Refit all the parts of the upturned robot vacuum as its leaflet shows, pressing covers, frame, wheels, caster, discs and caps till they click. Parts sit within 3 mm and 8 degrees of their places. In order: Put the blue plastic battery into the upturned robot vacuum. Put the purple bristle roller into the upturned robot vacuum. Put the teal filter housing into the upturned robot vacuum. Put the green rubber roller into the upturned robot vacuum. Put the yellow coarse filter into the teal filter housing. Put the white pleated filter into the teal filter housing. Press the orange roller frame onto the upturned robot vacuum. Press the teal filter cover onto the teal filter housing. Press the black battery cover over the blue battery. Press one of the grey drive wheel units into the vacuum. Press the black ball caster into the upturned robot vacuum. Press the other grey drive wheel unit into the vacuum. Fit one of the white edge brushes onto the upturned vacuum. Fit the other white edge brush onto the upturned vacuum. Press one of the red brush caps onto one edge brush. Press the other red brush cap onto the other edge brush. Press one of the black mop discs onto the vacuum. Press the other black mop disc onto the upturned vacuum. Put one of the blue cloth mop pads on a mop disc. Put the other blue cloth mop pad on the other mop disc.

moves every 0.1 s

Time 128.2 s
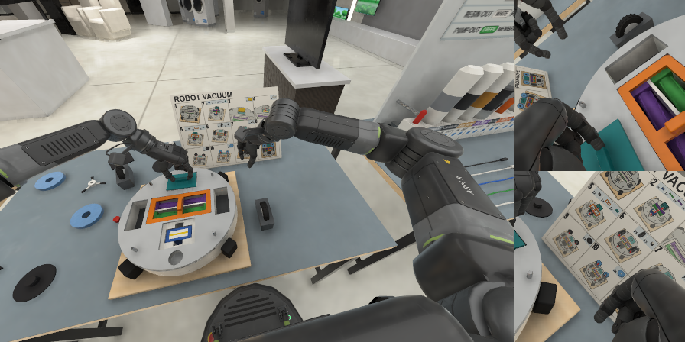C548 R492601354488599490443501582019t515523624i515570626m507544574r490540566l478539560e588561318 L437611344497600494402496481021t515479624i515429625m506455562r490457556l478458551e382551276 E489546

L501500501
L502500501501500500500
L501501500503500499500
L500501498504500498500
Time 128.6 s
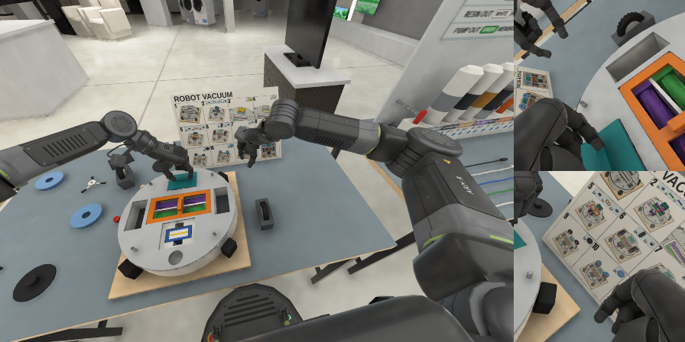C548 R492601354488599490443501582019t515523624i515570626m507544574r490540566l478539560e588561318 L437612344498600497402498480022t515479624i516430625m506455562r490457556l478458551e382552276 E489546

L500503497
L500504498502500499500
L500504499501500500500
L500504499
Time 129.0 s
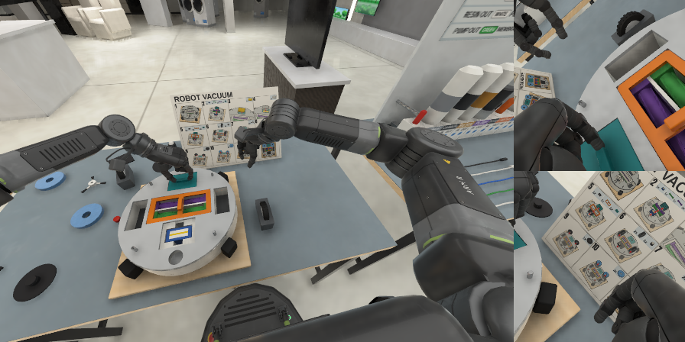C548 R492601354488599490443501582019t515523624i515570626m507544574r490540566l478539560e588561318 L437613344500600499402500480022t515479624i516430625m506455562r490457556l478458551e380553275 E489546

L500502499
L500499499
L500498499
hold
L500498499
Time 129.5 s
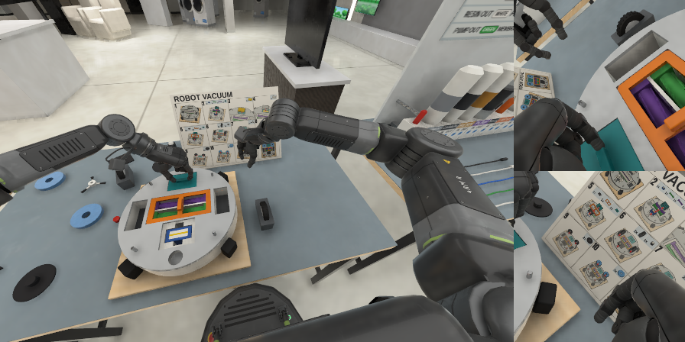C548 R492601354488599490443501582019t515523624i515570626m507544574r490540566l478539560e588561318 L437612344499600499402499480022t515479624i516430625m506455562r490457556l478458551e380553274 E489546

hold
hold
R512502498500501500500 Lt501491499i501508499
R524506496501502499500 L501499499t500501500i500501500
R537511495501503498500 L501500499i500499500
